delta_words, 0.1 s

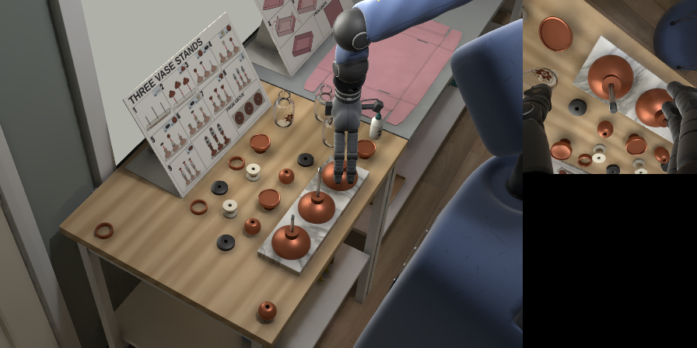R 209 1279 1235, 2 100 -2, -2 -2 -100, 152, tips 0 -91 177, 15 86 179, -15 86 179. Base. Camera 1399, 0 74 67, 100 -1 0

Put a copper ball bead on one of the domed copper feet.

R right 0t500498499i500504499m500504499 B500500500
